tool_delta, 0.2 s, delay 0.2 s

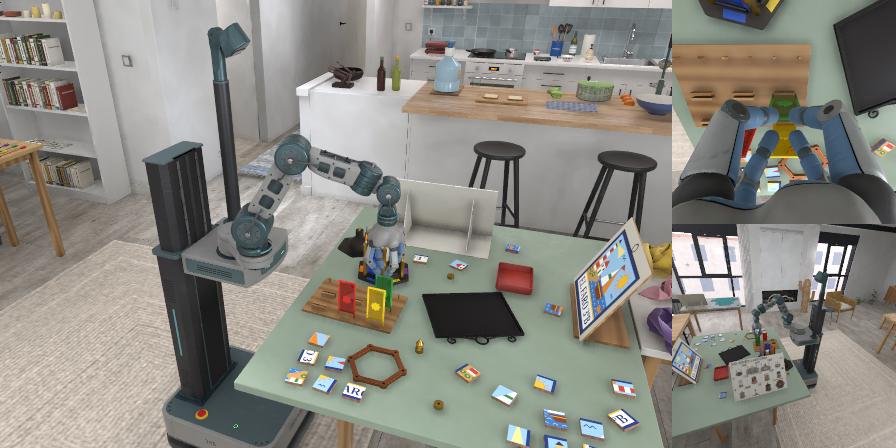R 148 836 1341, 0 100 0, 37 0 -93, 26, tips 0 -22 157, 22 0 157, 0 22 157, -22 0 157. Base. Camera 1801, 0 45 89, 100 0 0

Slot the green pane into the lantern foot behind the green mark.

R500500526500500500501t500500500i500500500m500500500r500500500 B500500500
